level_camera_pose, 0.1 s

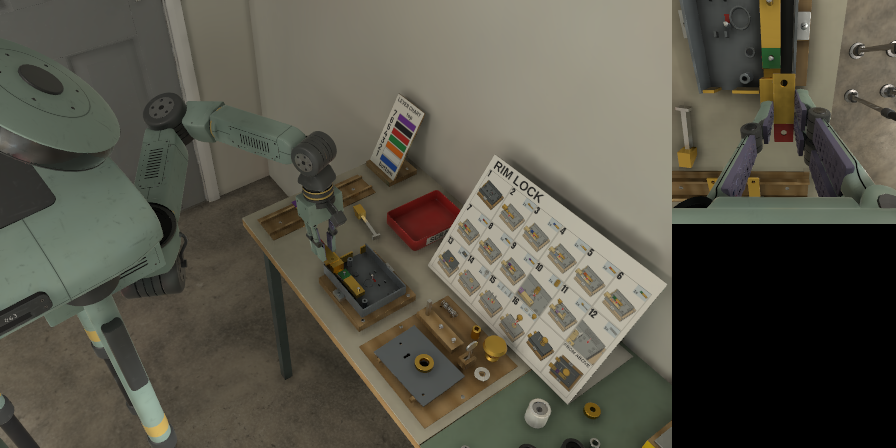R -38 1019 922, 6 99 -9, -83 0 -55, 21. Base. Camera 1106, -1 72 70, 100 1 0
R490755481506599491417500445021 B500500500

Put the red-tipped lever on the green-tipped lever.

R499754472507599490416500445012
